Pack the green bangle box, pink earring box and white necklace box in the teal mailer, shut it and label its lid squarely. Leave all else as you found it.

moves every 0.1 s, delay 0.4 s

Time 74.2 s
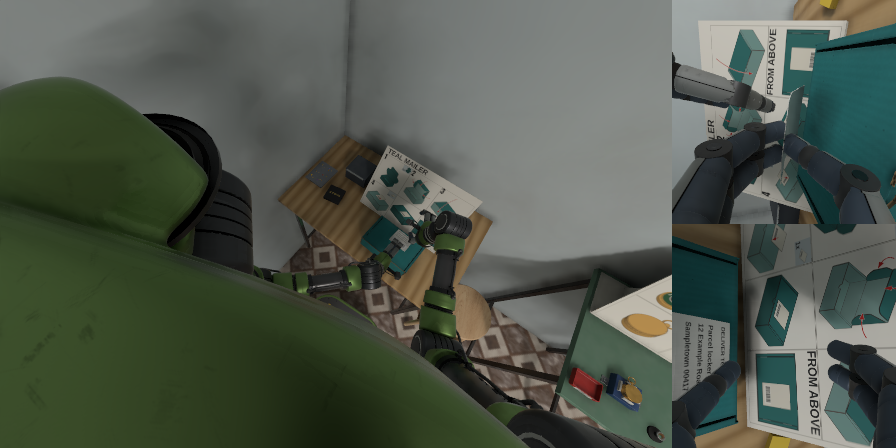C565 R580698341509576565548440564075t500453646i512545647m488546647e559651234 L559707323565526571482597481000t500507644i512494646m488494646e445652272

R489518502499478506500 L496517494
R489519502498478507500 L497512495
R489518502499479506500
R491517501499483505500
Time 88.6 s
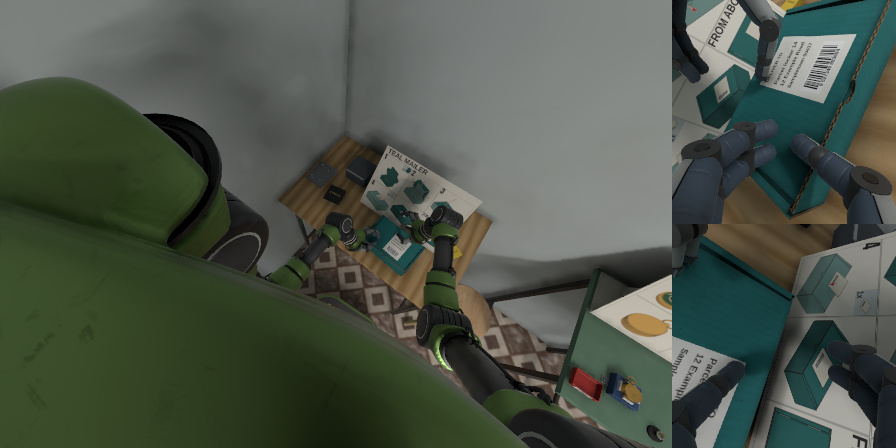C565 R569714347474577558526447581070t500458645i512545647m488546647e563647247 L540719334575560529479562425011t500515645i512486647m488486646e452652265

R487503486t500490500
R487503486t500488500
R487503486t500488500
R487504485t500487499
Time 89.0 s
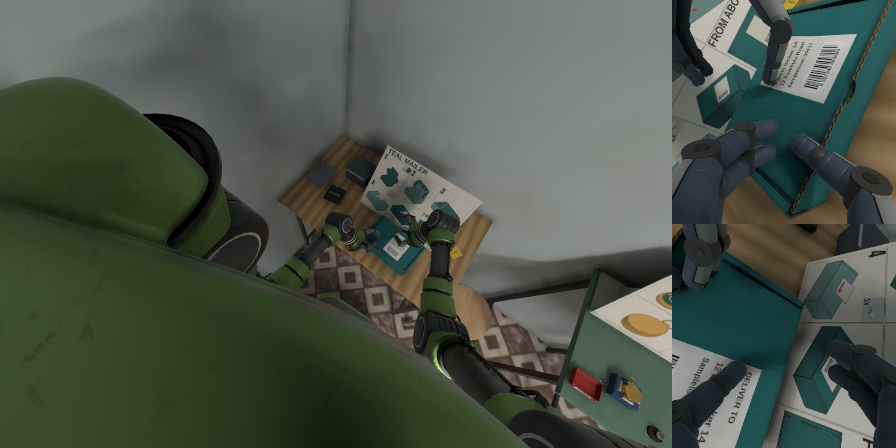C565 R566714344474577559526447581070t500459646i512545647m488546647e561649243 L541719334575560529479562425011t500515645i512486647m488486646e453652265

R487504485t500487499 Lt500508503
R487504485t500487499
R487504486t500487499
R488505486t500487499
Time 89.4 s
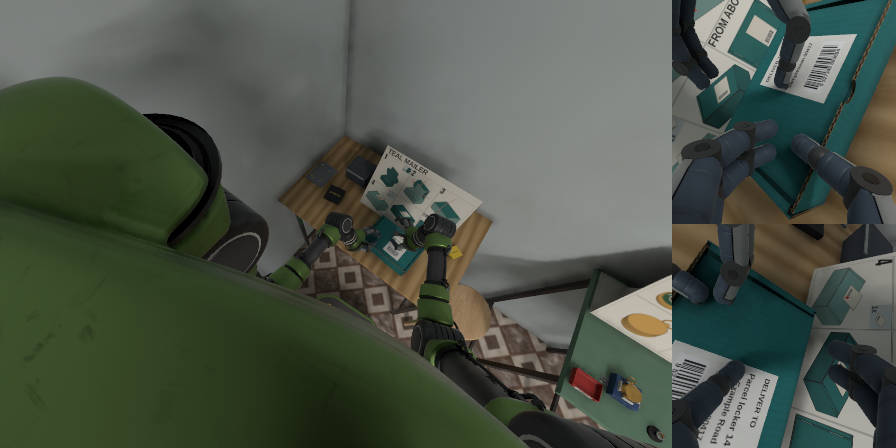C565 R563714340474577559526447581072t500457646i512545647m488546647e560650240 L541719334575560529479562425011t500515645i512486647m488486646e453652265

R489505487
R492505490t500487499
R494505492
hold
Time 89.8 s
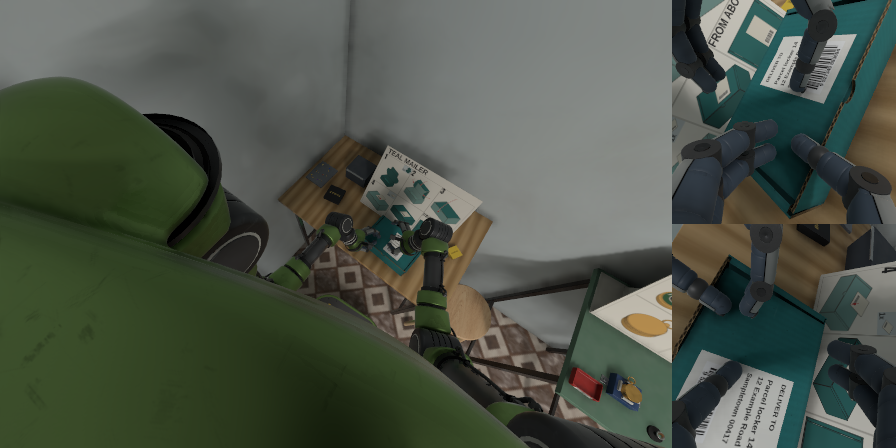C565 R559714336474577559526447581074t500454646i512545647m488546647e558651234 L541719334575560529479562425011t500515646i512486647m488486646e453652265

Rt500487499
Rt500486499
hold
R499503497
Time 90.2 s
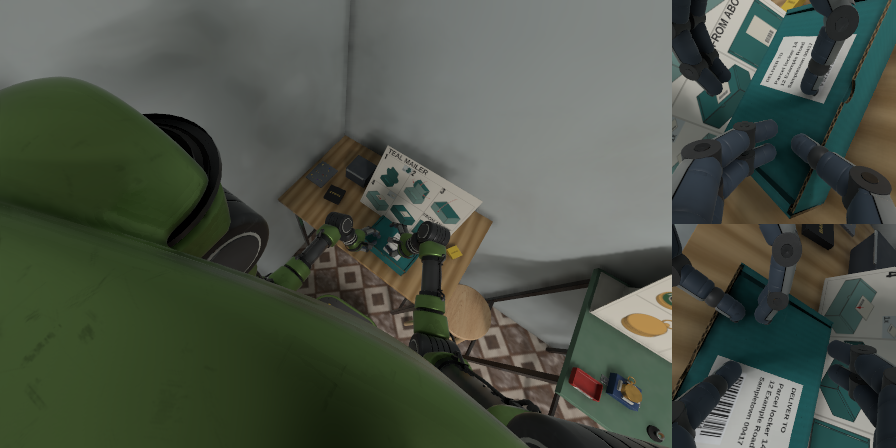C565 R557714334474577559526447581074t500454646i512545647m488546647e557652232 L541719334575560529479562425011t500515646i512486647m488486646e453652265

R504498499
R512493502
R528492506
R542494510t500493499
R550496513t500504500
R551498513t500510501
R540501510t500511501
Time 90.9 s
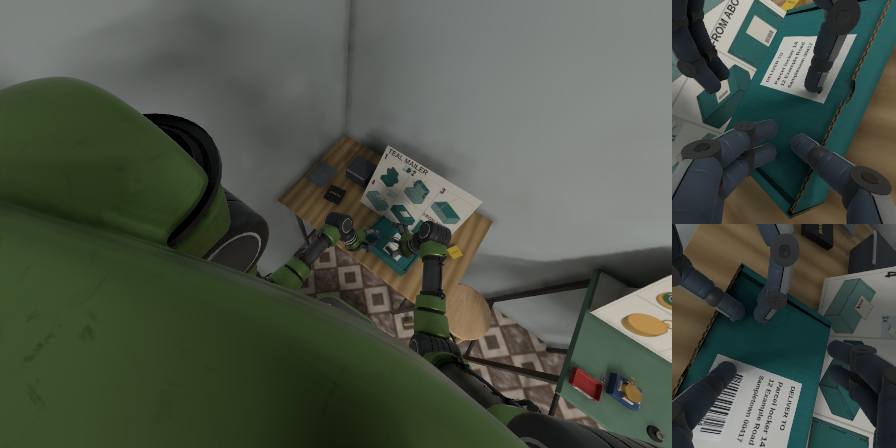C565 R558713334474577558527447581081t500447645i512545647m488546647e558652233 L541719334575560529479562425011t500515646i512486647m488486646e453652265

R528504506
R515507503
R507508501 Lt500509502
R500507498t500501500
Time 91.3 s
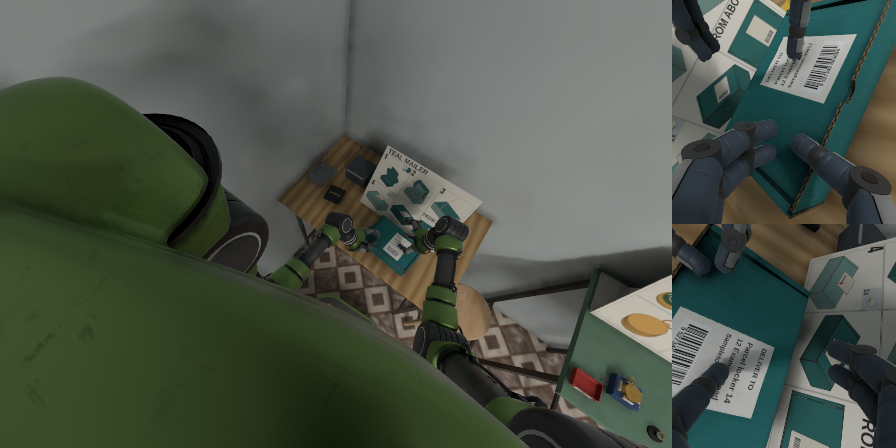C565 R574712339474577559526447581081t500447645i512545647m488546647e564649241 L540719334575560529479562425011t500515646i512486647m488486646e452652265

R496505495
R493505493 Lt500508502
R491504491t500497500
R489503489t500495500
